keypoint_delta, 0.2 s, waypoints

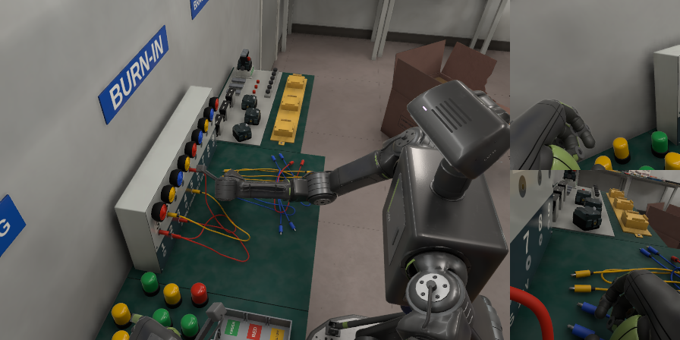R -108 1007 1013, -33 89 31, 50 -12 86, 9, tips 17 30 107, 18 64 108, 6 43 74, -10 40 66, -21 39 60. L -194 792 391, -12 83 54, 91 31 -27, 10, tips 18 -30 106, 18 -65 108, 6 -44 74, -10 -40 67, -21 -39 59. Base. Camera 1030, 0 67 74, 100 -1 0

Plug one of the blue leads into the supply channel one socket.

R493507497503500505508497512t500500499i500500501m499500500r500500499l500500500 L500500500504501499496499501t500500500i500500500m500500500r500500500l500499500
